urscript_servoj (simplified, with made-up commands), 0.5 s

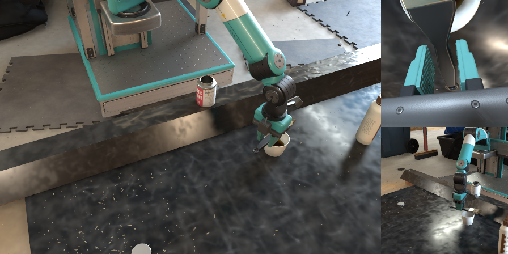R joints -26 71 68 -1 40 93, 746 158 179, 0 0 -100, 92 40 0, 29. Torso joints 105. Camera 1303 -333 957, -64 27 -72, 39 92 0
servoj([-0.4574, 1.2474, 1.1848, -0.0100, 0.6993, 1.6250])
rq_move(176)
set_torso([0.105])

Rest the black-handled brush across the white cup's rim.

servoj([-0.4615, 1.3048, 1.1038, -0.0104, 0.7246, 1.6171])
rq_move(217)
